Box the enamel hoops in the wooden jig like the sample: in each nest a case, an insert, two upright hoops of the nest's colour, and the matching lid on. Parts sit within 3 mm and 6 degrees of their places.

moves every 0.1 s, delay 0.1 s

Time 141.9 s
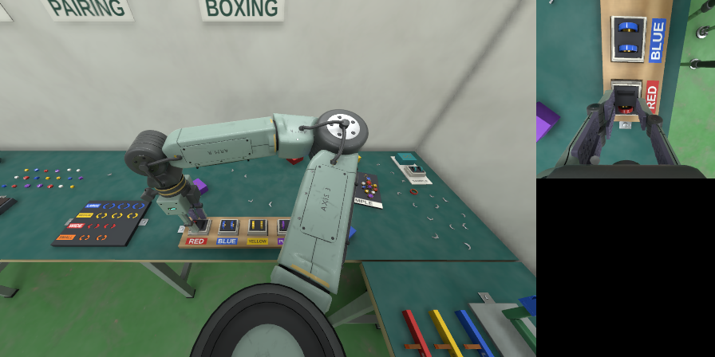C545 R447614320506600500503500400032e533550326 E500545

R538486508
R553492511500498499505
R560495512
R563496513500498499500
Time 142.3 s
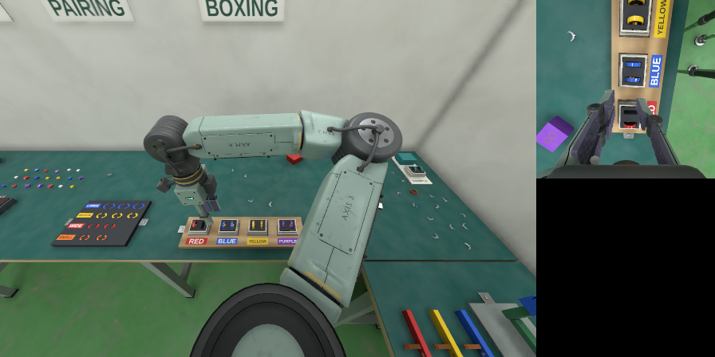C545 R461608323507600501504500400032e547550319 E500545

R563497513
R562498513500499499500e543504453
R563498513500498498500e537497450
R563498513500498498500e532501451
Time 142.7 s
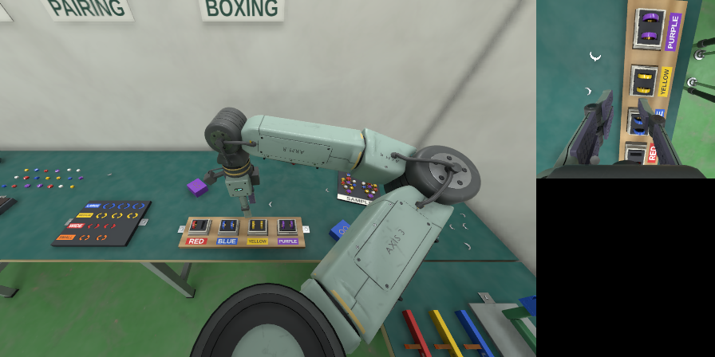C545 R487607329507600501506500400037e569555301 E500545

R561499512e525497451
R563499513500499499500e520495452
R563498513500498498500e517501458
R562499513e514509466
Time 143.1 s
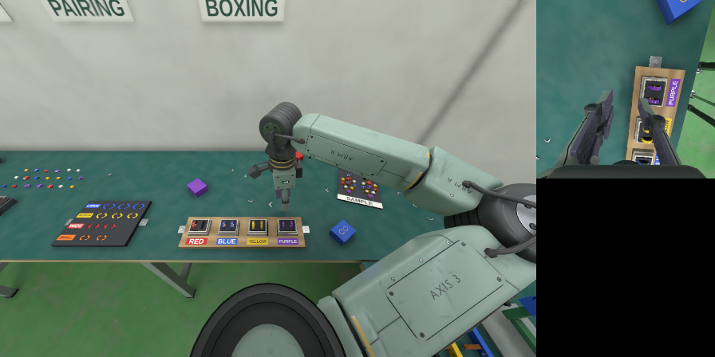C545 R514606335508600501509500400037e581554279 E500545

R562500513500499499500e508497466
R563500513500498499500e505492469
R562500513e504498477
R563500514501498498500e505506482
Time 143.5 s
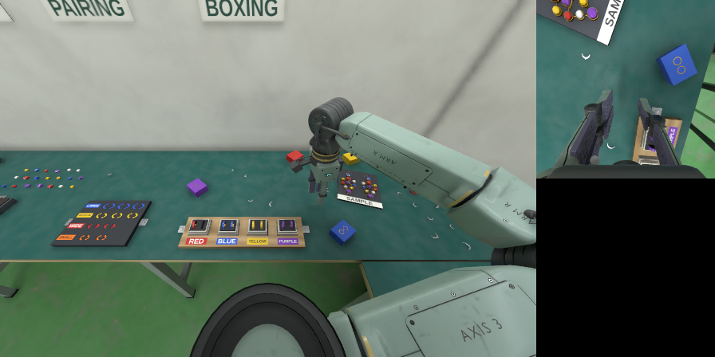C545 R541605340509600501511500401037e585554265 E500545

R562500514
R561500514
R563501514500499499500
R563501514500498498500
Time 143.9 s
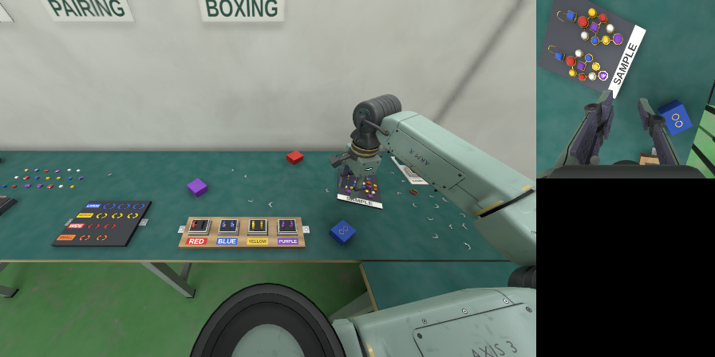C545 R567605346510599501513500401037e587557259 E500545

R561501514501498498500
R561501514501498498500
R563502514
R562502515501498499500
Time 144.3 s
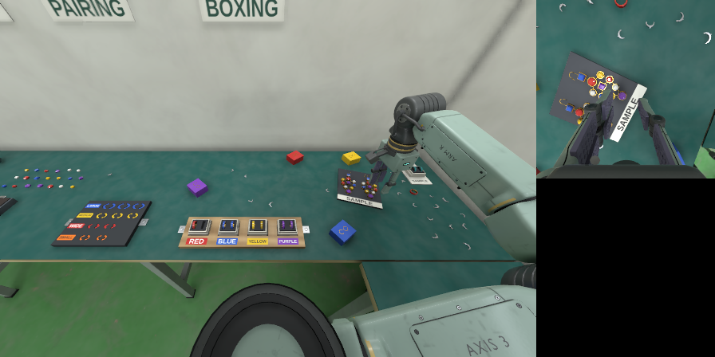C545 R594606351511599502516500401037e587559261 E500545

R561502515501498498500
R559503515501498498500
R556504514500498498500
R546506512500498498500
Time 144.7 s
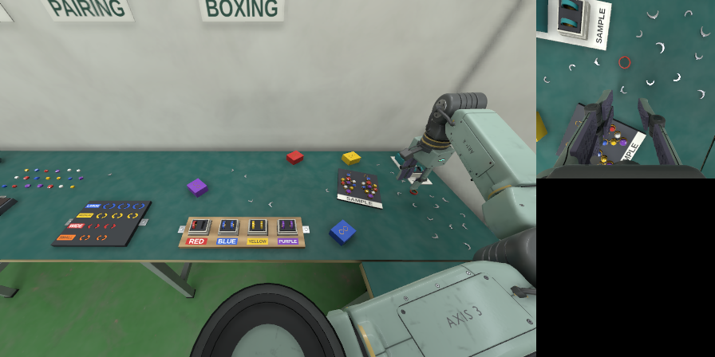C545 R621607357512599502518500402037e585561271 E500545

R530509509
R515509506
hold
R500501503
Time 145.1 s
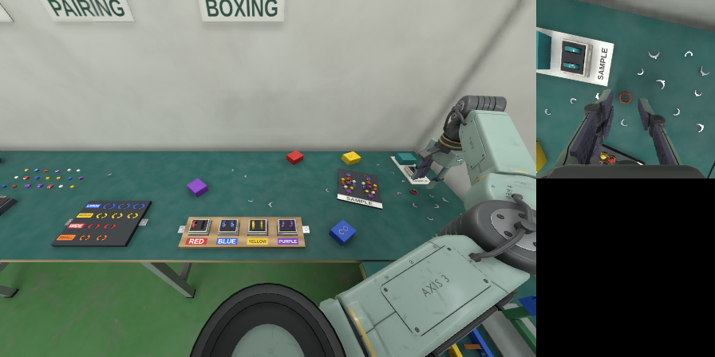C545 R635610359513599502520500402037e582563281 E500545

hold
hold
R498508499
R496516498
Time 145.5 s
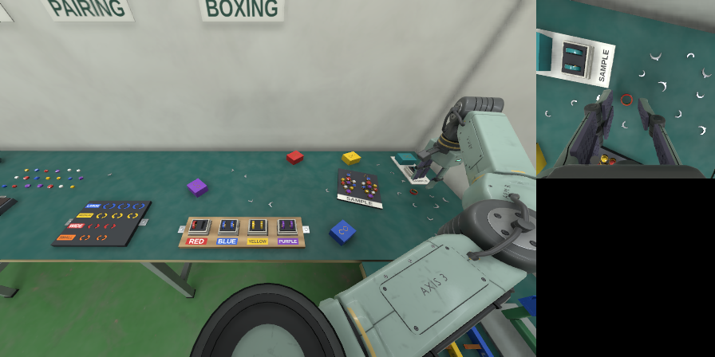C545 R635610360513599502520500402037e582563281 E500545

R497523498
R498523499
R499518500
R499509500
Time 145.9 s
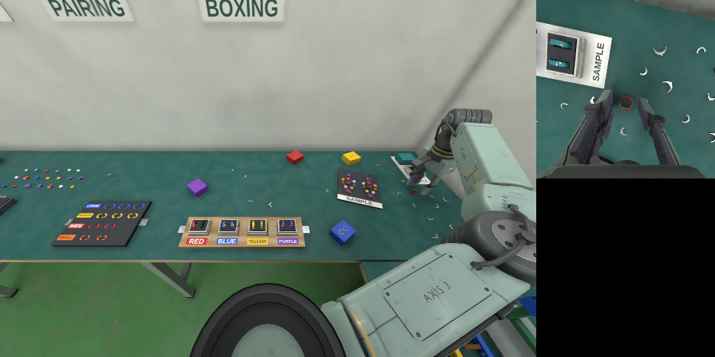C545 R634619359514599502520500402037e584567278 E500545

R500505500
R500503500501500500484
R500502500
hold
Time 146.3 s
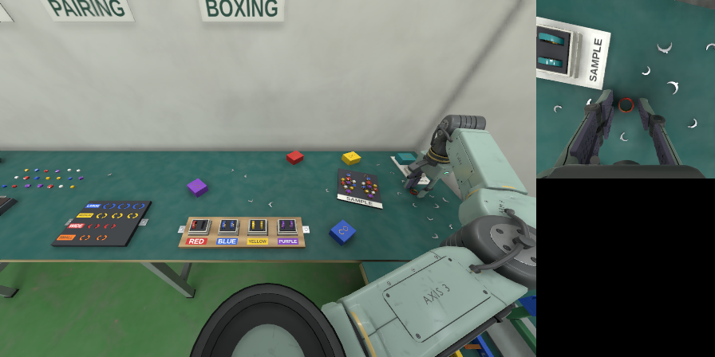C545 R634622359513599503520500402037e584569278 E500545

hold
hold
hold
R500498500
R500487500
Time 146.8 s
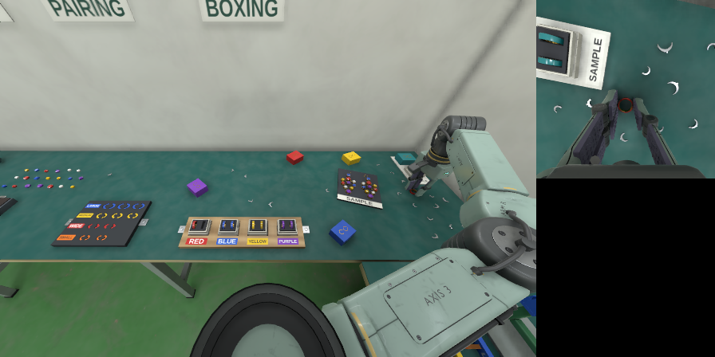C545 R634622359513599503520501402023e584569277 E500545

R499475500500499500500
R492472498500497500500
R482476494499495500500
R465482489499491501500
